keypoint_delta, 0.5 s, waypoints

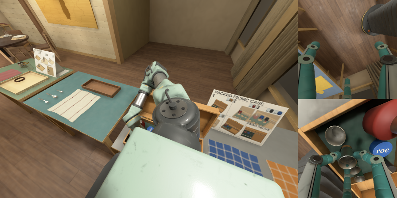R -55 667 270, 12 99 -4, 96 -11 24, 36, tips 0 -26 146, 22 13 146, -23 13 146. L -326 285 -591, 0 100 0, 39 0 92, 142, tips 0 82 147, 71 -41 147, -71 -41 147. Base. Head -67 46. Camera 1540, 0 72 70, 100 0 0

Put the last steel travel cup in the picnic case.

R500522500514499504486503497t500510496i488493495m512492495 L500500500 B500500500 E501500
